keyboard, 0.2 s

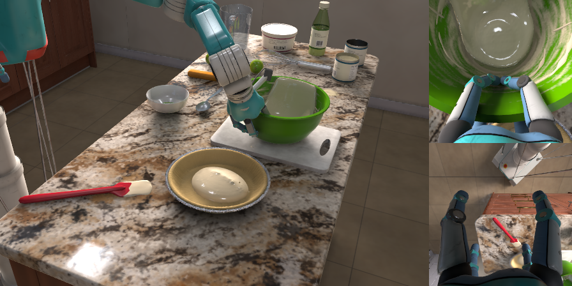R -469 367 758, 0 100 0, 93 0 38, 126, tips 0 -73 123, 72 0 123, 0 72 123, -72 0 123. L 112 536 894, 33 89 32, 94 -32 -10, 5, tips 0 9 122, 9 0 121, 0 -9 123, -8 0 122. Camera 598, 2 54 84, 100 -3 0

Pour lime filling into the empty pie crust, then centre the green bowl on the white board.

L> z5 thumb 0 4 0 index 3 0 0 middle 0 -4 0 ring -3 0 0
